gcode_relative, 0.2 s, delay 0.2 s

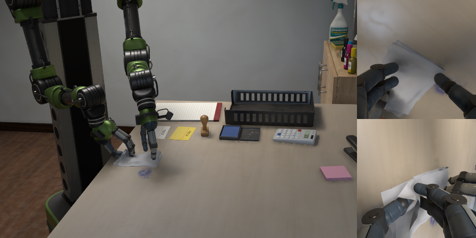R 589 -81 19, 52 52 -67, 44 51 74, 0, tips 0 -7 146, 12 5 147, -12 5 148. L 674 -40 46, -1 0 -100, 96 -28 -1, 52, tips 0 35 145, 12 -34 147, -12 -34 146. Camera 1964 -700 714, -80 48 -36, 53 84 -6

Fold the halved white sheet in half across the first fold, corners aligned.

T2 G91 G1 X0.4 Y-0.4 Z-9.4 A0.0 B0.0 C0.0 S52.1
